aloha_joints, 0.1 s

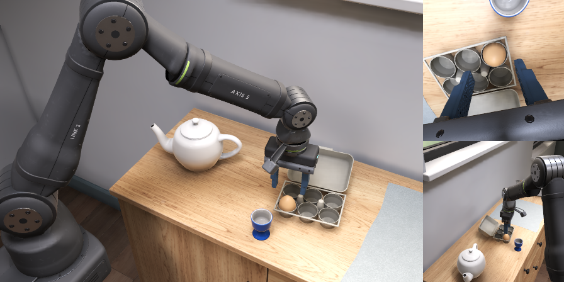R joints 46 39 84 0 57 -55, 412 -403 101, 0 0 -100, -16 99 0, 57. Camera -304 -677 883, 63 43 -65, 52 -85 -5
[0.800, 0.680, 1.462, 0.002, 0.996, -0.962, 0.52]

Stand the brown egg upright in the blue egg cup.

[0.797, 0.724, 1.475, 0.003, 0.939, -0.958, 0.52]
